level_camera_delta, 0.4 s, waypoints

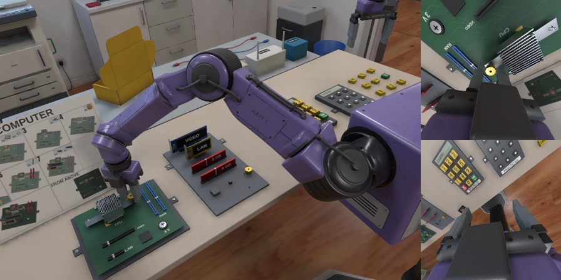R 455 399 946, 0 100 0, 100 0 9, 94. L -286 673 612, 0 100 0, -97 0 24, 31. Base. Camera 718, -5 62 78, 100 8 0

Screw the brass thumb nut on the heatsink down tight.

R500500500 L500500500500500500484
